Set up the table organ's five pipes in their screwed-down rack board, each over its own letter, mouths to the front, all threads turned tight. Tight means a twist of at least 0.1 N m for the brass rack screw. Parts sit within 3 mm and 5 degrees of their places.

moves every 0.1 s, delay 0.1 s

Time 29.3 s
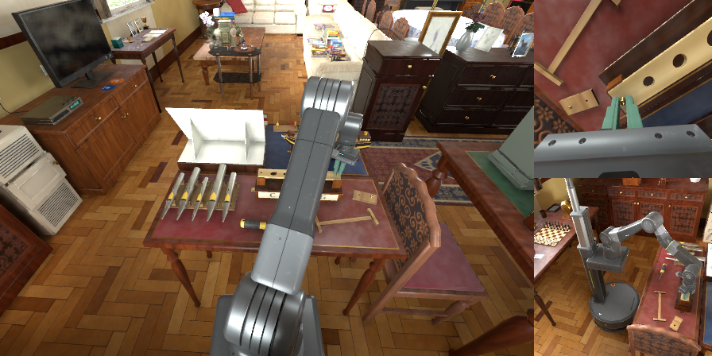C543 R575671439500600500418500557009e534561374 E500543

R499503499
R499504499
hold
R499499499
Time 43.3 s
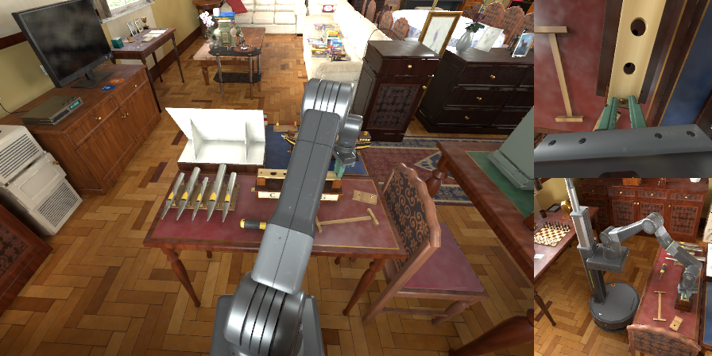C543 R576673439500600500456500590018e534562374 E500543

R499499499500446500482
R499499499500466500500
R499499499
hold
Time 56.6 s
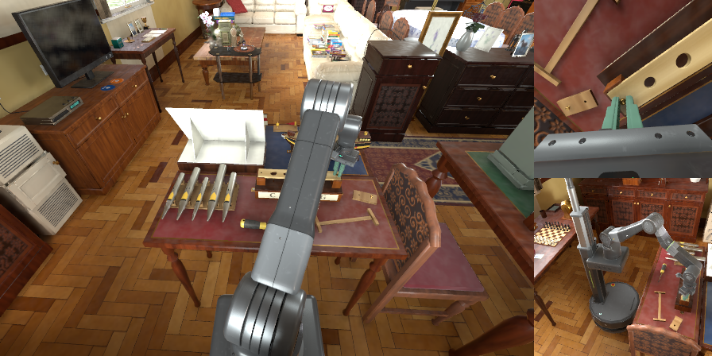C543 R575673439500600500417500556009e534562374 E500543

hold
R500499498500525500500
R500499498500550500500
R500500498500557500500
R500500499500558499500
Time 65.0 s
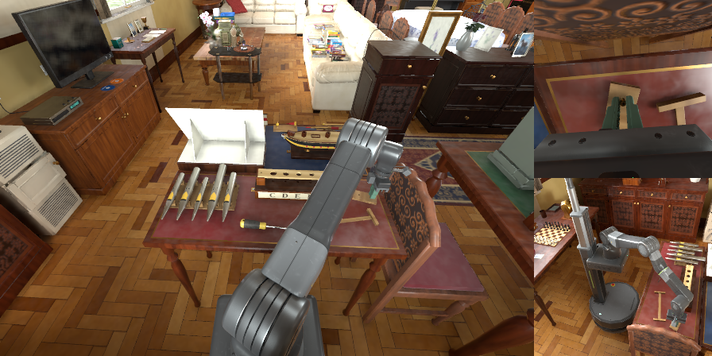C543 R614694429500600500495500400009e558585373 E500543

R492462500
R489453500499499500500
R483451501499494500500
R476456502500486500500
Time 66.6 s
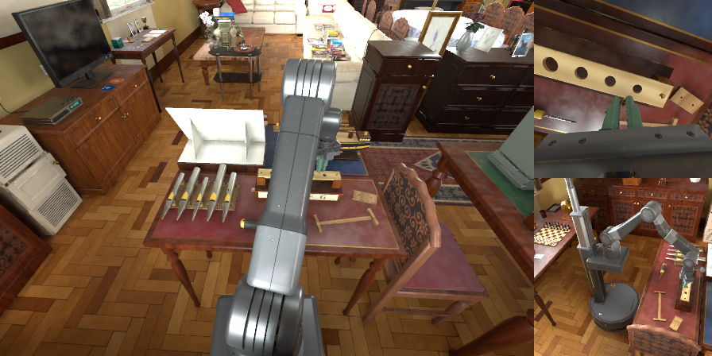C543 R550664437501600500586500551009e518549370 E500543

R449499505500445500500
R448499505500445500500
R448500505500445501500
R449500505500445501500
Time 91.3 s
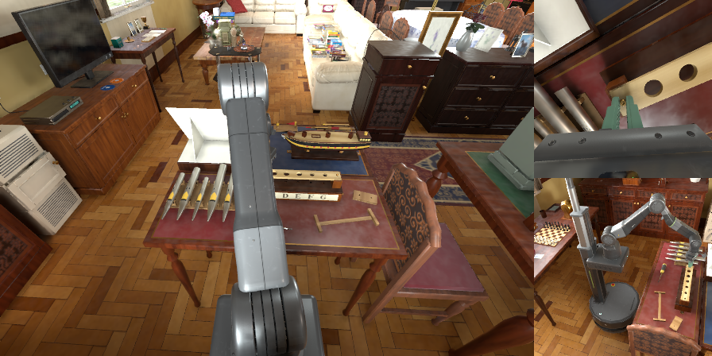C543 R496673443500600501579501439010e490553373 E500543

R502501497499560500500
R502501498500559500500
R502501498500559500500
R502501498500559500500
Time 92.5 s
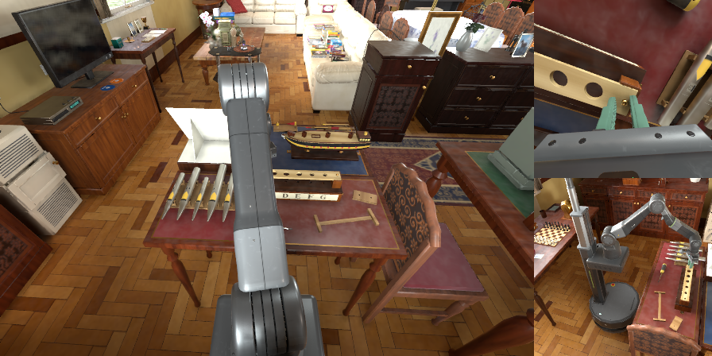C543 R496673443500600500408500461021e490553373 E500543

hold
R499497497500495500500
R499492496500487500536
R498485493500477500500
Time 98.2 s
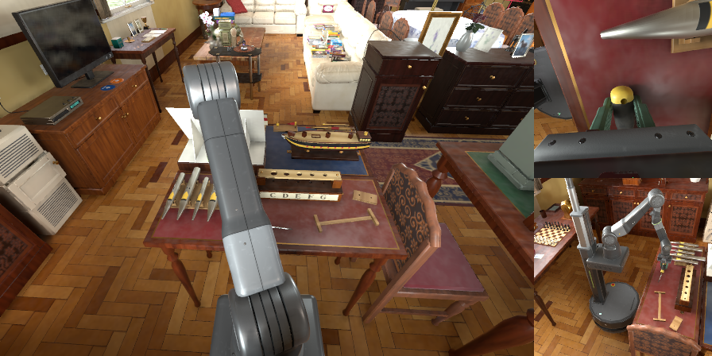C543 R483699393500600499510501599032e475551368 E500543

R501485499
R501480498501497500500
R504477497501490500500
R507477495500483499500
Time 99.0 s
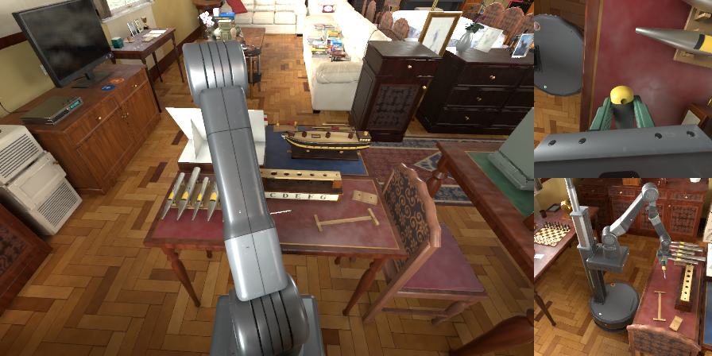C543 R488684390500600500462500593032e482538358 E500543

R515488493500460500500
R512490497500463500500
R509493502500470500500
R506495506500478500500
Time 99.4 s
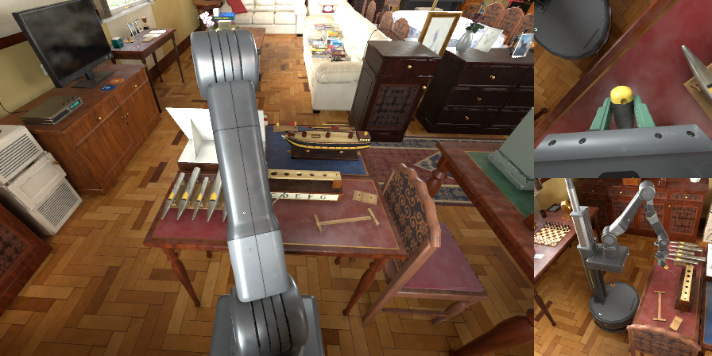C543 R494679389500600499417500556032e486535355 E500543

R504497506500486500500
R502498505501492500500
hold
hold
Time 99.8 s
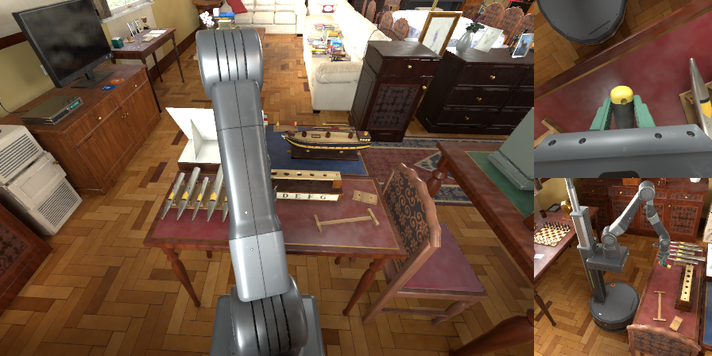C543 R495679391500600500408500539032e487535355 E500543

hold
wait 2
R500500500
hold
hold
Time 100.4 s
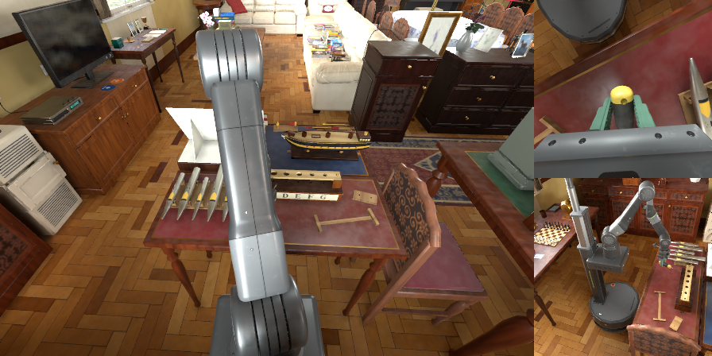C543 R495679392500600500408500539032e487535356 E500543

R500499499
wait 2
R501499502
R503499506
R506499512
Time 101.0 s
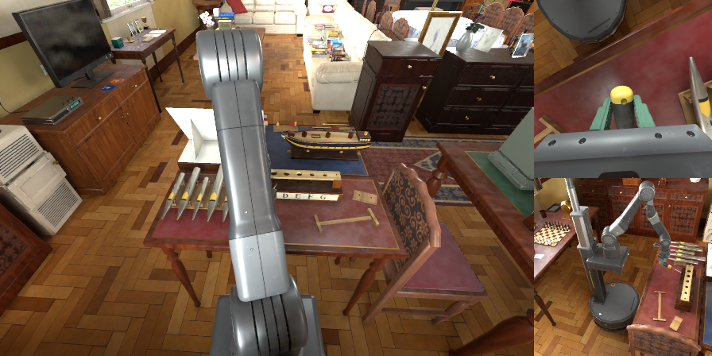C543 R496679393500600500408500539032e487535356 E500543

R508497516
R508490516
R507482514
R506471512
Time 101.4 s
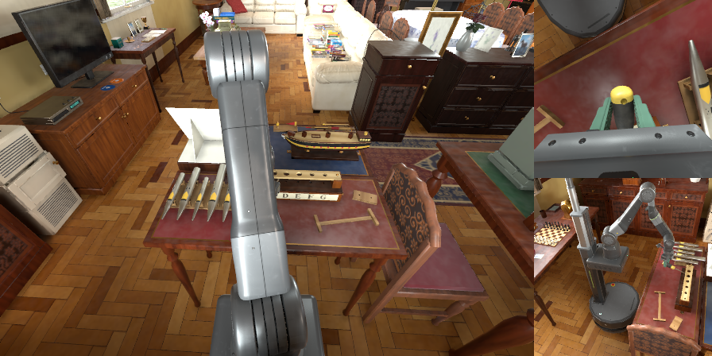C543 R499675400500600499408500539033e490535356 E500543

R506462512
R506460513
R507461517
R509464522
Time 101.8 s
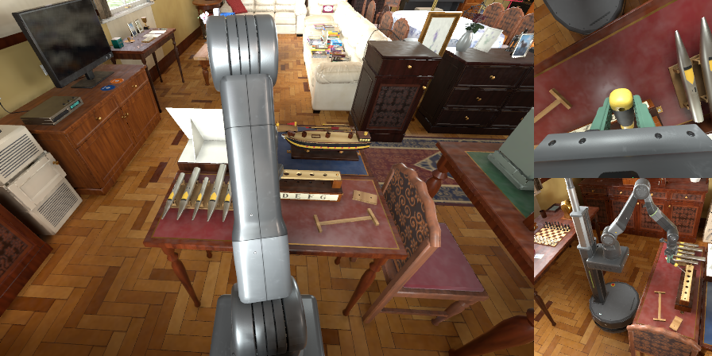C543 R501658407500600500408500539032e494528348 E500543

R511466525
R513471529
R514474532
R515480534
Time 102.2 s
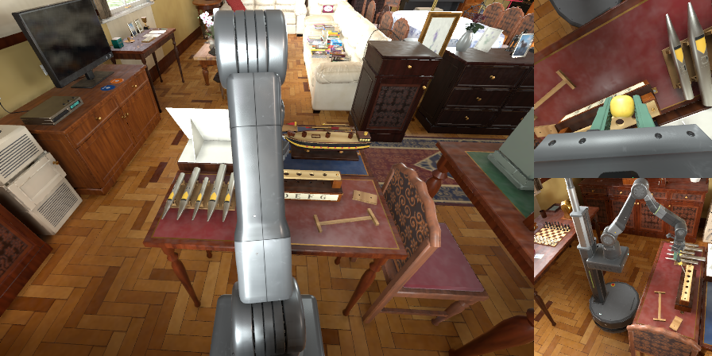C543 R507645419500600499408500539031e497528348 E500543

R515484536
R514488533
R512489527
R507483515
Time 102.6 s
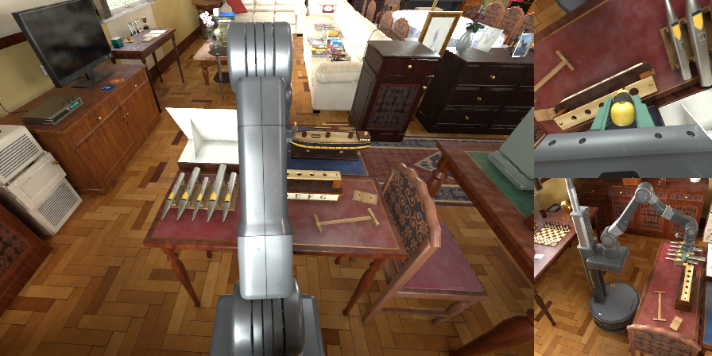C543 R513639433500600499408500539031e500534355 E500543

R501476506
R492471504501498499500
R482471506501496500500
R469479511501494500500
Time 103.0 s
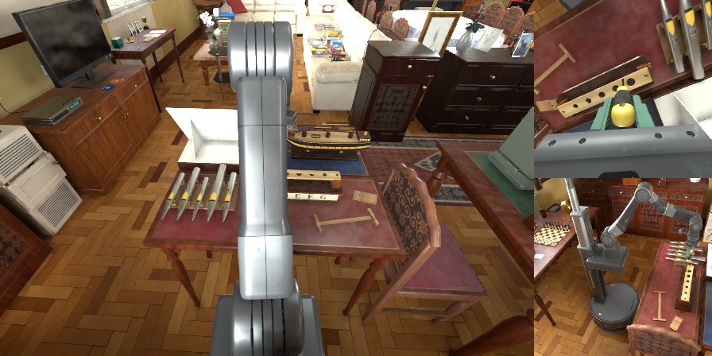C543 R510628437500600500407500537031e498532353 E500543

R462487515500493500500
R467493513500495500500
R478496508500496500500
R490497502
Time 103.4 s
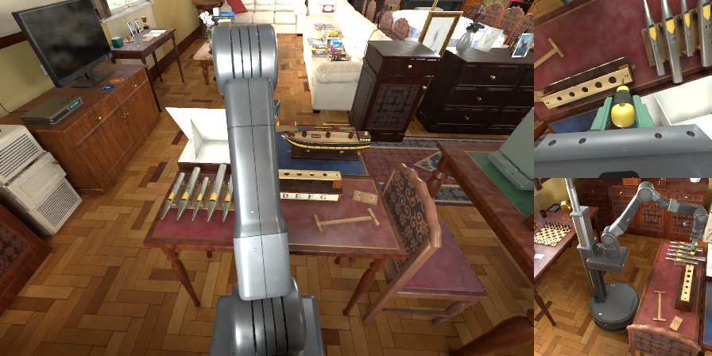C543 R496624442501600500404501528031e492534355 E500543

R498499500
hold
hold
R500503499
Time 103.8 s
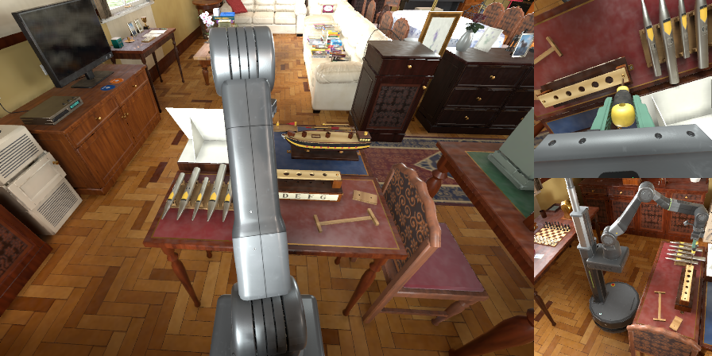C543 R495624442500600500404501528031e492534355 E500543

R500508498500500501500
R500512498
R500514498
R500513498
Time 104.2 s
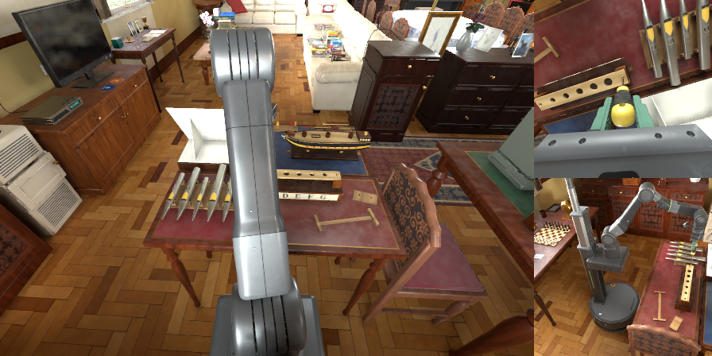C543 R495630442500600500404500528031e492535357 E500543

R500510498
R501507498
R500505498
hold
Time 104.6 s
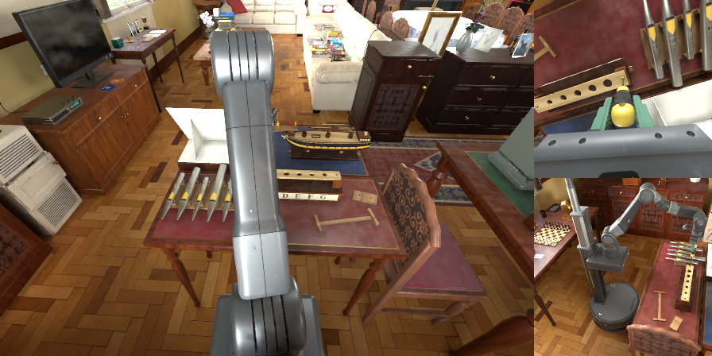C543 R495632442500600500404499528031e492536358 E500543

R500505499
hold
hold
R500505499499517500500
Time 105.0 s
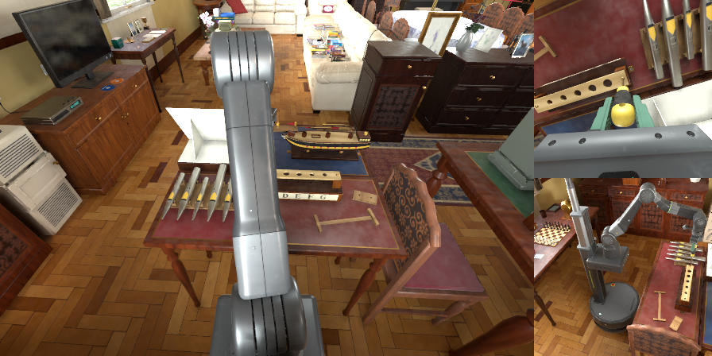C543 R495632442500600500404500528031e492536358 E500543

R499505499499533500500
R499505499500538500500
R499505499500538500500
R499505500499539500500
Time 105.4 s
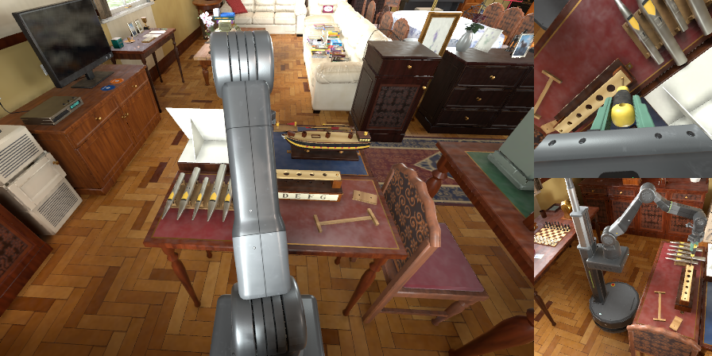C543 R495632443500600500432499573031e492536358 E500543

R499505500499539500500
R499505500500539500500
R499505500500539501500
R500505500500538501500
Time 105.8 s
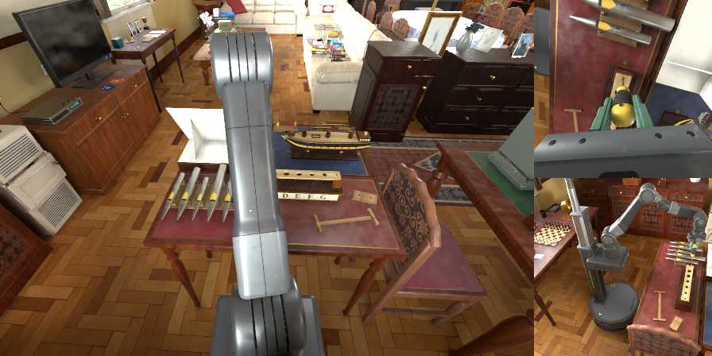C543 R494632444500600500485500599031e491537358 E500543

R500505500500538501500
R500505500500539500500
R500504500500539500500
R500504500500539501500
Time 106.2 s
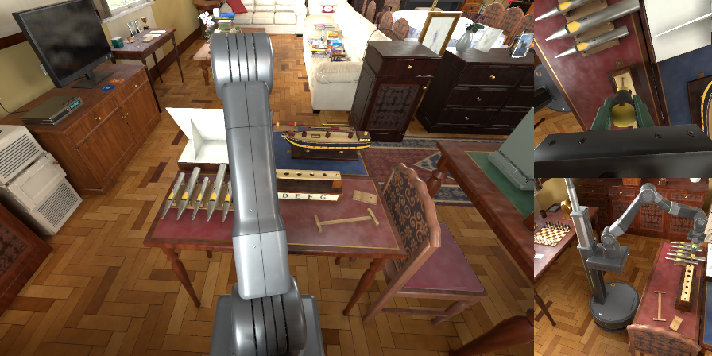C543 R495632444500600501542499591031e491537359 E500543

R501504500500539501500
R501504500500539501500
R501504500500538500500
R501504500500538500500
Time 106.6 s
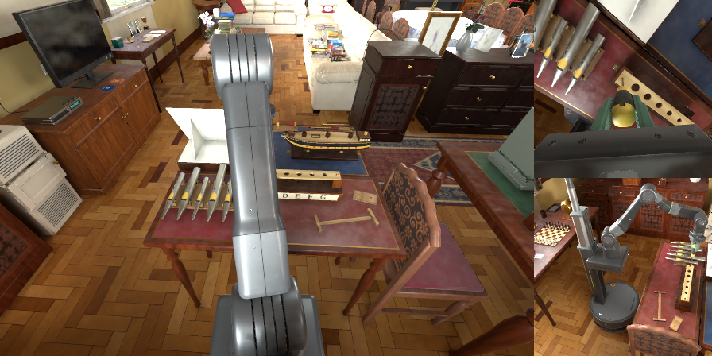C543 R495632445500600501585499552031e491537359 E500543

R501504499500539500500
R502504499501539501500
R502504499501539501500
R501504499500539500500
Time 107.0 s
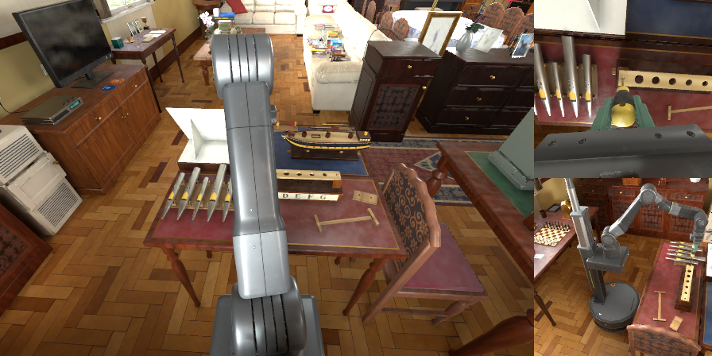C543 R496632445500600501600500496031e492537359 E500543

R501504499500539500500
R502504499500539500500
R502504498501538500500
R502504498501538500500
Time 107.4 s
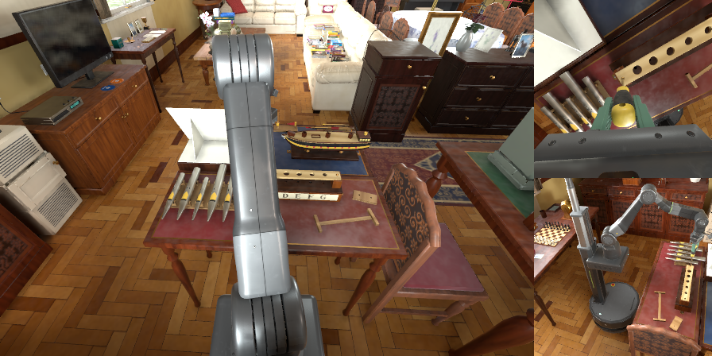C543 R496632444501600500581499441031e492537359 E500543

R501504498501538500500
R501504498500529500500
R500499499500497500500
hold
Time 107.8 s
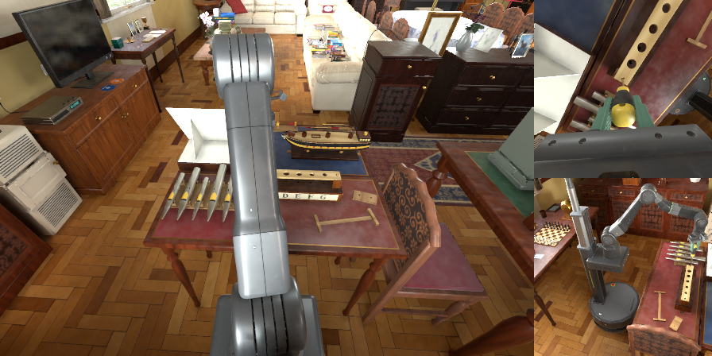C543 R497632444501600500561499421031e492537359 E500543

hold
hold
hold
R501495499
R501491499500499500500
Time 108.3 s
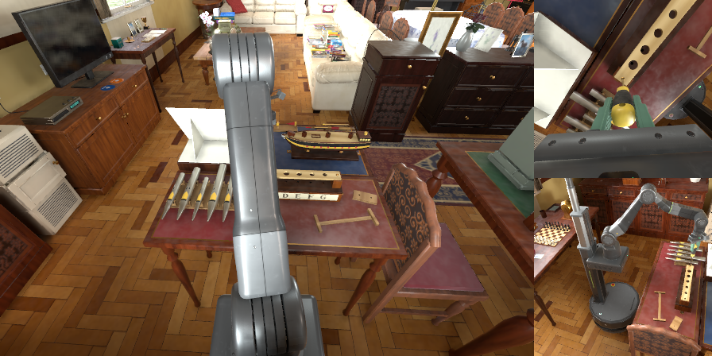C543 R497632444501600500564499423031e492537358 E500543

R504485499500496500500
R510483498500490500500
R522486498500477500500
R534491497500464500500
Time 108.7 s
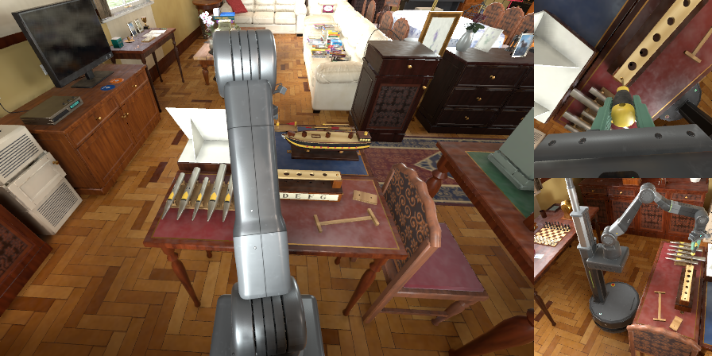C543 R500626444501600500573499432031e495535357 E500543

R543495496500454500500
R547498495500449500500
R548499495500447500500
R548499496500446500500
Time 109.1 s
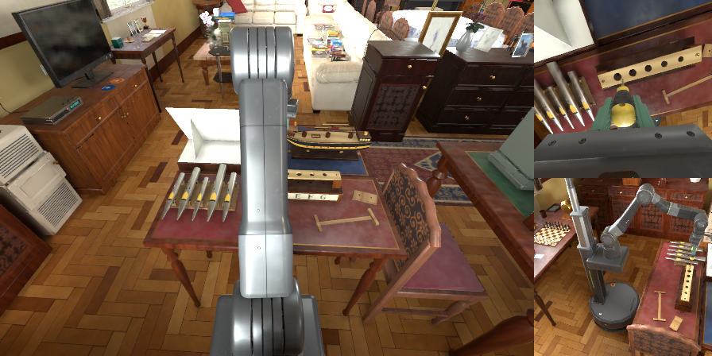C543 R519625442500600501600500496031e504534356 E500543

R548499496500446500500
R548499496500447499500
R548498495500447499500
R548498495500446500500
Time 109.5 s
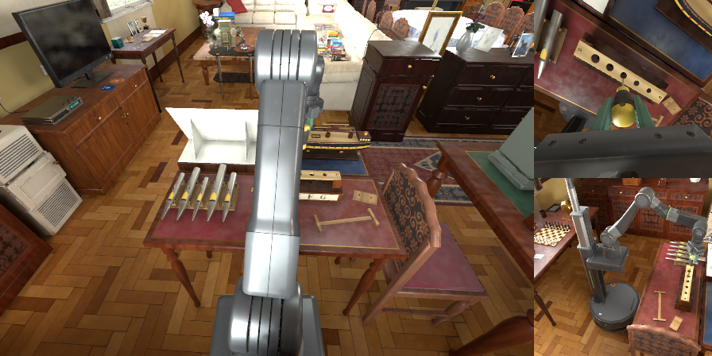C543 R540624441500600500571500571031e513536358 E500543

R548499496500446500500
R548499496501447500500
R546499495501449500500
R542498496501453499500
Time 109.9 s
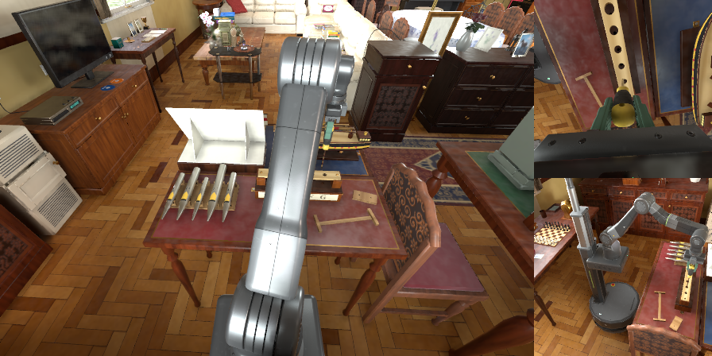C543 R562624440499600500497500600031e524541360 E500543

R531499497500464499500
R519499497500477499500
R508498498500489500500
R501498499500497500500
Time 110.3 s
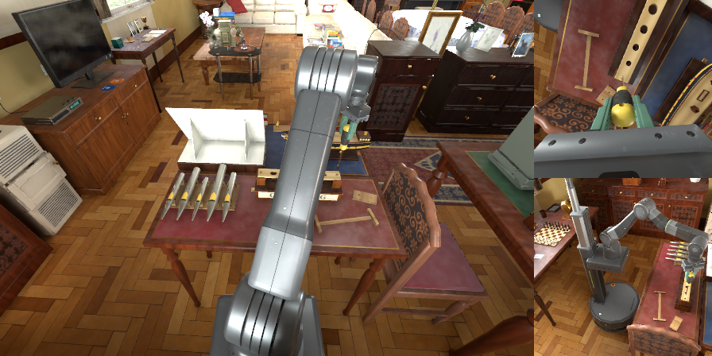C543 R574624439499600500452500588031e529543361 E500543

R499499499
hold
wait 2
R498499499
hold
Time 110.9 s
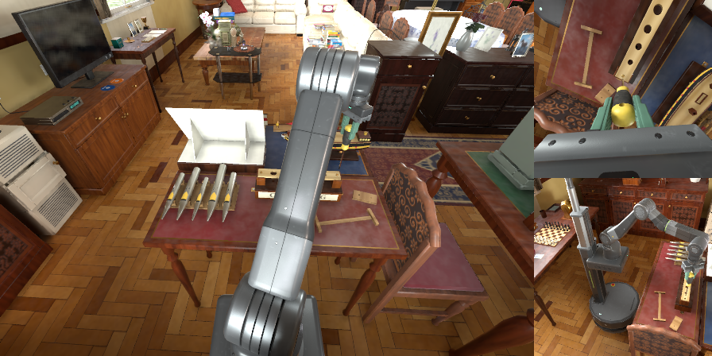C543 R574624439499600500451500587031e529543361 E500543

R498498499500499500500
hold
hold
hold
R499503498
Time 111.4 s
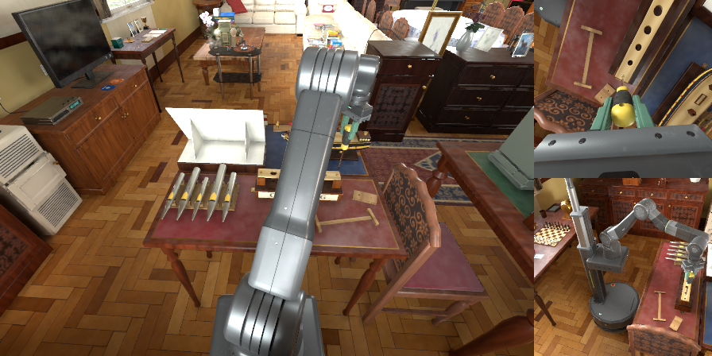C543 R574624439499600500450500587031e529543361 E500543

R499508498
R499513499
R499515499
R498513499
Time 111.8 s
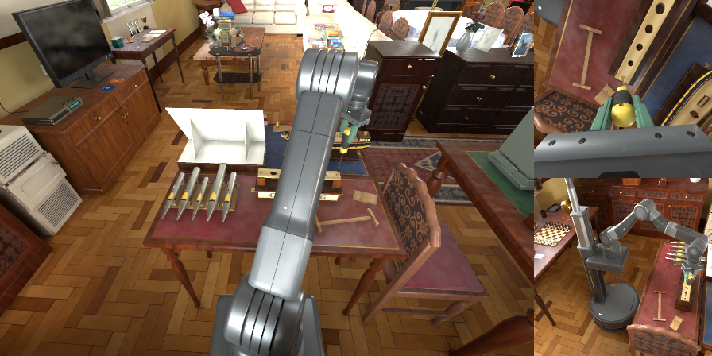C543 R574630438499600499450500587031e529545362 E500543

R499509499501500500500
R499506498
R499504498
R499505499
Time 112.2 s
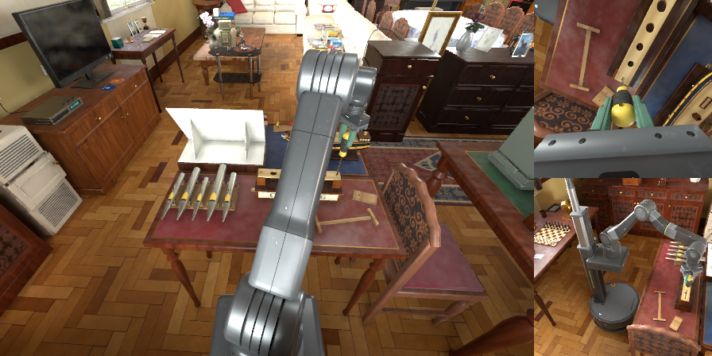C543 R574632439499600501450499587031e529545363 E500543

hold
hold
hold
R499505499500516500500
